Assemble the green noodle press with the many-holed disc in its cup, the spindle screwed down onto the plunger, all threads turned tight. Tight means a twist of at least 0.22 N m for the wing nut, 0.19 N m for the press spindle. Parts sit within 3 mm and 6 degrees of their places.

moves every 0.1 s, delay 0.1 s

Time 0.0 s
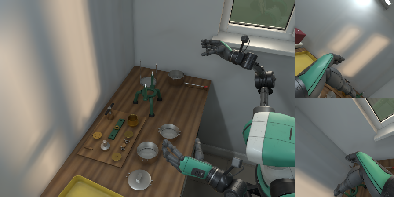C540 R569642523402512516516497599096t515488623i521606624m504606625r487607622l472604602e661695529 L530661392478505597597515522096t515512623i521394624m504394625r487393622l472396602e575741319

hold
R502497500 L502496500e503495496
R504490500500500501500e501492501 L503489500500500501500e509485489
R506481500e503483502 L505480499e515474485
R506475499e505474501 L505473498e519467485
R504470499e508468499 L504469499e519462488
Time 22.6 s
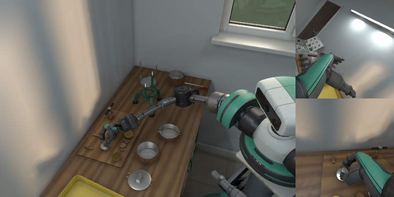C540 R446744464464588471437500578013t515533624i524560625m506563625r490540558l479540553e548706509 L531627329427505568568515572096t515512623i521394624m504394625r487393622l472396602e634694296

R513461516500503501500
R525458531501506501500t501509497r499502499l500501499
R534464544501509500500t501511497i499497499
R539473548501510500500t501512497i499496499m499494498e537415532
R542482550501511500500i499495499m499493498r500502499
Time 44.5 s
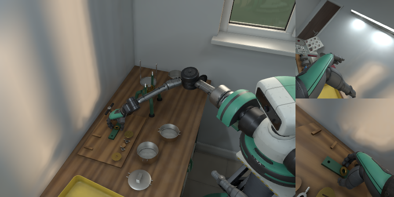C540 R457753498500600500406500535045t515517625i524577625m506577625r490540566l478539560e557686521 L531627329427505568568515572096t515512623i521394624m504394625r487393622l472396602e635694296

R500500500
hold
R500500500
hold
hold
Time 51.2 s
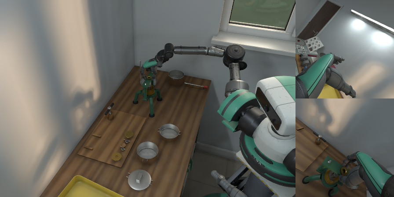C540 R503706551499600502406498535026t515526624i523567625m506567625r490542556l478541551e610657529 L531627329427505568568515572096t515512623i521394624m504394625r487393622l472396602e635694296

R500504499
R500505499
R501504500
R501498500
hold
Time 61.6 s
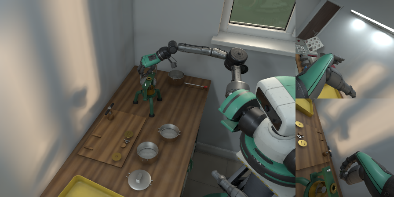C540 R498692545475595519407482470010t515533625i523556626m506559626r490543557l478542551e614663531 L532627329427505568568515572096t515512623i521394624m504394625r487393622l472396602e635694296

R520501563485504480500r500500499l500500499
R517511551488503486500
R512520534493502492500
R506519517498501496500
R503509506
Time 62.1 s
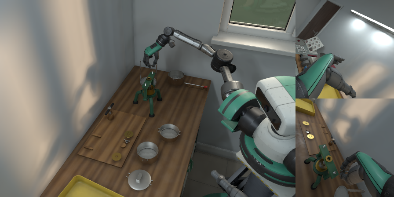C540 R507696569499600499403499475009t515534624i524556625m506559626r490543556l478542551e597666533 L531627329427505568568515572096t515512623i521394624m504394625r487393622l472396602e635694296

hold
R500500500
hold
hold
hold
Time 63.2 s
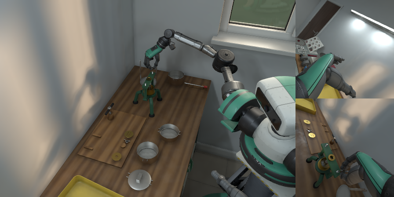C540 R509698567500600500403500475009t515534624i524556625m506559626r490543556l478542551e600667533 L531627329427505568568515572096t515512623i521394624m504394625r487393622l472396602e635694296

Rl501500501
hold
Rr500500501
hold
R500501500
R500503500
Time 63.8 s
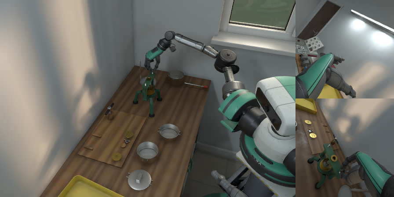C540 R509699565500600500403500475009t515534624i524556625m506559626r490543557l478542552e602667533 L531627329427505568568515572096t515512623i521394624m504394625r487393622l472396602e635694296

R500505500
R500505500i499496499r500500499
R500505500t500509498
R500506500l500500499
R500506500
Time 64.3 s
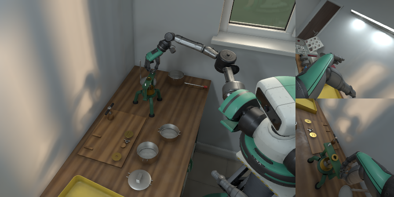C540 R509702565500600500403500475009t515534625i524556625m506559626r490543557l478542552e602668533 L532627329427505568568515572096t515512623i521394624m504394625r487393622l472396602e635694296

R500506499
R500500500
R500499500
hold
hold
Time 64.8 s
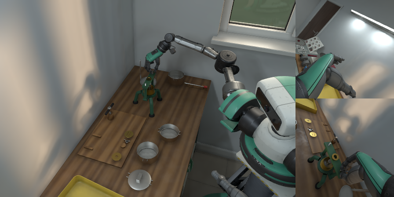C540 R509703565500600500403500475009t515533625i524555625m506559626r490542556l478542551e602668533 L531627329427505568568515572096t515512623i521394624m504394625r487393622l472396602e635694296

hold
Rt501510497r500501499
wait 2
R500500499
R500500499500506500500
R500500499500517500500
R500500500500528500500
R499500500500535500500
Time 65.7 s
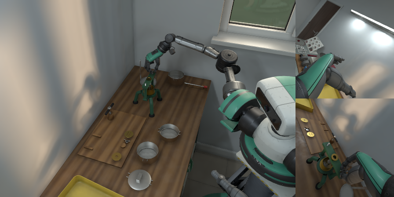C540 R509703565500600500401500485009t514533625i524555625m506560626r490543556l478542551e605667533 L531627329427505568568515572096t515512623i521394624m504394625r487393622l472396602e635694296

R499501500500539500500
R499501500500540500500t503510497i499498499e505456481
R500501500500541500500e497459481
R500501500500541500500e492472486
R499501500500538501500e491488494
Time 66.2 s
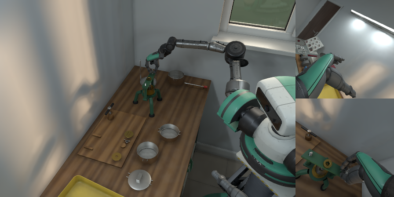C540 R509703565501600500412501548009t515534624i524556625m506560626r490543556l478542551e609650526 L532627329427505568568515572096t515512623i521394624m504394625r487393622l472396602e635694296

R499500500500533501500e490498500
R499500500500523500500e491502502
R500500501500511500500
R500500500
hold
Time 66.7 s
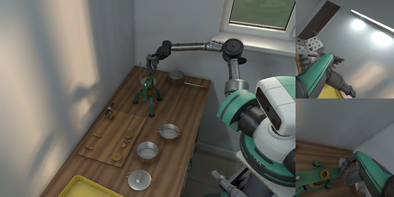C540 R508703565500600500443500582009t515534624i524556625m506560626r490543556l478542551e605647525 L532627329427505568568515572096t515512623i521394624m504394625r487393622l472396602e635694296

Rt502506498i499498500r500500501
Rt501504499i500498500m500496499l500500501
Rt500501500i500499500m500499500r500499500l500500501
Rt500499500i500501499m500501500r500500499l500500499
Rm500502500l500500499
Rt500499500i500502500m500502500
Rt500498500i500503500m500502500
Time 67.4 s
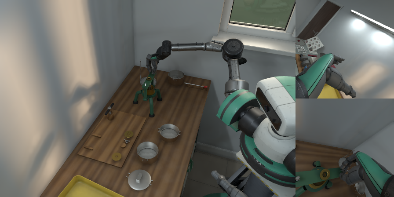C540 R508703565500600500443500582012t515533625i524557625m506561626r490543556l478542551e605647525 L532627329427505568568515572096t515512623i521394624m504394625r487393622l472396602e635694296

Rt500494500i500509500m500506499r500499502l501500501
Rt500493500i500509500m500506499r500497503l501498505
Rt500495500r500498506l501499504
Rm500501500r500499504l501498506
Ri500501500
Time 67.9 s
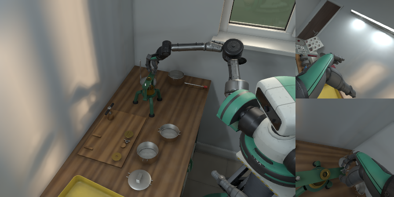C540 R508703565500600500443500582027t515526624i524567625m506569625r490540559l478540554e605647525 L532627329427505568568515572096t515512623i521394624m504394625r487393622l472396602e635694296

Rr500501504l500499504
Rl500500502
Rr500500502
Rr500500502
Rt500501500r500499502
R500494500t500502500m500499500e501504502
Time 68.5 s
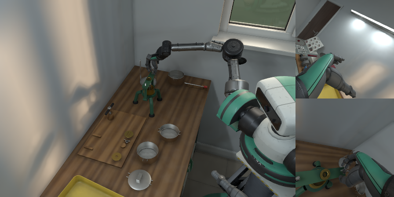C540 R508703565500600500443500582028t515525624i524568625m506568625r490541565l479539559e605647525 L531627329427505568568515572096t515512623i521394624m504394625r487393622l472396602e635694296

R500484500t501508499i499497500m500497499r500500499l500500499e502508505
R500482500500493500500t500502500i500498500m500497500r499500500l500500501e506512506
R501487500500483500500t500505499i500498500m500498500l501500500e509515507
R501494499500474499500t501510498i500496499m500495499r500500498l501501498
R501495499500470500500t500498500i500499500m501500500r501500500l501500500
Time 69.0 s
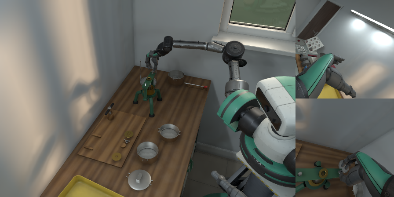C540 R508698565500600500435500576021t515530624i524566625m506565625r490540566l479539559e607651527 L531627329427505568568515572096t515512623i521394624m504394625r487393622l472396602e635694296

R500496499499470500500m500501501r500500501l500500501
R500496500499471500500i500502501m500502501
R500497499500474500500
R500497499500480500500
R500498499500488500500
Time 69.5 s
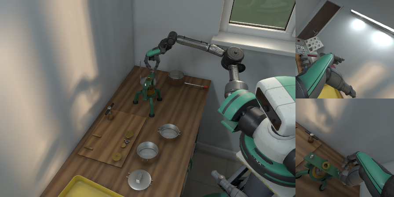C540 R509696565500600500405500533022t515528624i524566626m506565625r490540566l479539560e610662531 L531627329427505568568515572096t515512623i521394624m504394625r487393622l472396602e635694296

hold
R501499500
hold
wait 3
R499503499t500503501i500497500m500497500
R497507497t500503499i500497499m500498499r500500499
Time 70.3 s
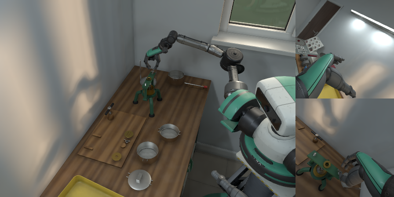C540 R509695564500600500403500526022t515528624i524566626m506565625r490540566l479539560e609664532 L531627329427505568568515572096t515512623i521394624m504394625r487393622l472396602e634694296

R497511496500501500500t501510497i499494498m500495498r500500498l500500498
R498512497t500502500i500499500m500499500r500499500l501500500
R499512499t500505500i500498500m500497500r500500499l500500499
R499510500500503500500t500509498i500496499m500496499r500500497l500500498
R497506501500516500500t499497501i500501501m500501501r500500501l500500501
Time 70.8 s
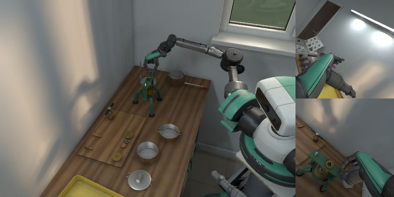C540 R508701563500600500404500527010t516536623i523561625m506560625r490540565l479539559e609665532 L531627329427505568568515572096t515512623i521394624m504394625r487393622l472396602e634694296

R495502501500532500500i500503501m500503501r500500502
R492500504501544500500t499492502r500500502
R491500506501549500500
R494500511501553500500t500499500
R497501514500556501500
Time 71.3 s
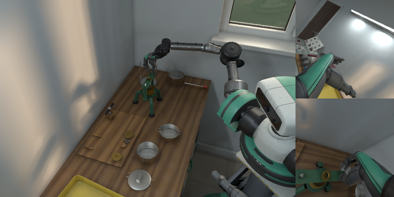C540 R505701565501600500438500579020t513527625i523563625m506562625r490540566l479539560e604653528 L532627329427505568568515572096t515512623i521394624m504394625r487393622l472396602e634694296

R501501515500556501500t502505499
R505501515500553500500t502506499
R510501512501549499500t502507499
R512500509501539499500t502508498
R509495503500503500500t501509498
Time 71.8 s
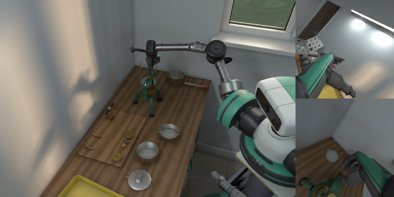C540 R506701571500600500522500597021t516526625i523563625m506562625r490540566l479539560e585648524 L531627329427505568568515572096t515512623i521394624m504394625r487393622l472396602e635694296

R505489498499465500500t499510498e537491503
R505487495499442500500t497509498
R506490493500437500500
R504496492499437500500t497503499
R501499493499438500500t499497501
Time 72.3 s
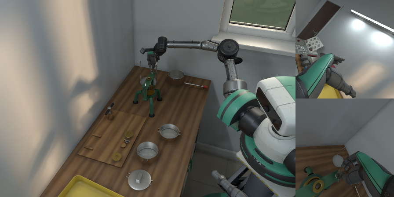C540 R509698569500600500457500591011t515536623i523563625m506562625r490540566l479539560e599648525 L532626329427505569568515572096t515512623i521394624m504394625r487393622l472396602e634694296

R500500493499439500500t500495501
R500500493500440500500
R501500493499439500500
R500500493499439500500
R500505494499456501500
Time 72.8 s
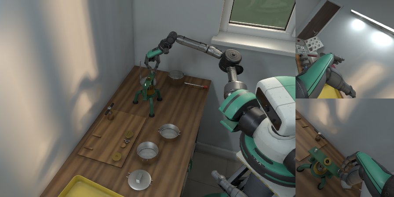C540 R509698566501600500400501509016t515532624i523563625m506562625r490540566l479539560e608666532 L532627329427505568568515572096t515512623i521394624m504394625r487393622l472396602e635694296

R499512497
R500512498500509500500
R499506497501531500500
R496500497501545500500
R493499497501550500500
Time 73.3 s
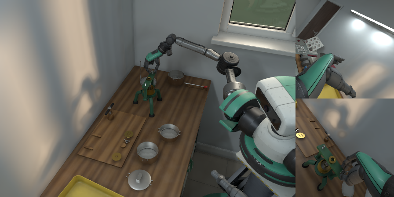C540 R509702564501600500400501507017t514531624i523563625m506562625r490540566l479539560e606671534 L532627329427505568568515572096t515512623i521394624m504394625r487393622l472396602e634694296

R490500499500553501500
R489500503501555501500t503502500
R490500508501557501500
R493500512501558500500t504504500
R498501514501558501500
